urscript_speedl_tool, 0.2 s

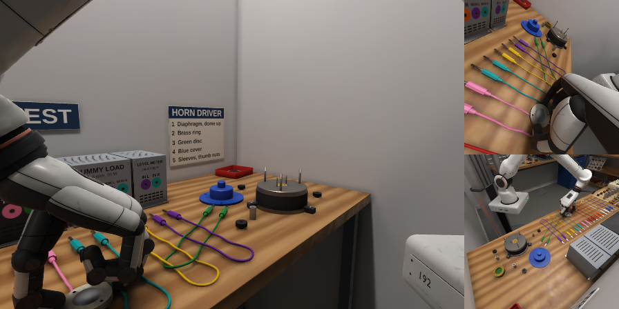R -183 231 304, -7 100 -6, 76 9 65, 32, tips 22 29 160, 22 103 161, 9 62 105, -14 57 93, -30 55 85. Base. Camera 1038, 0 14 99, 100 0 0

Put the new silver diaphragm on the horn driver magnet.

speedl(in_tool([0.002, -0.001, 0.002, 0.00, 0.00, 0.00]), a=5)
rq_move(192)
set_thumb([0.000, 0.000, 0.000])
set_index([0.000, 0.000, 0.000])
set_middle([0.000, 0.000, 0.000])
set_ring([0.000, 0.000, 0.000])
set_little([0.000, 0.000, 0.000])
set_base([0.000, 0.000, 0.00])
